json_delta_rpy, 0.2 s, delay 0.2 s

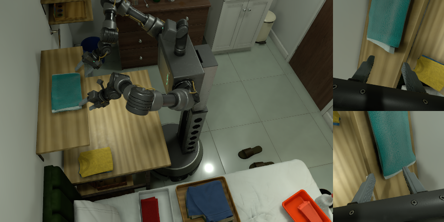R 609 -110 1245, 76 15 -63, 63 0 77, 60. L 602 153 1248, 77 -13 -62, -63 -4 -78, 60. Base. Camera 435 1045 2429, -17 -54 -82, -97 24 5

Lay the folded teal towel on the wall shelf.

{"right": {"position": {"x": -16.4, "y": 0.3, "z": 17.8}, "rotation": {"roll": -0.1, "pitch": 2.9, "yaw": 0.0}, "grip": 0.62}, "left": {"position": {"x": -13.3, "y": -11.4, "z": 16.4}, "rotation": {"roll": -0.1, "pitch": 2.8, "yaw": -0.9}, "grip": 0.62}}
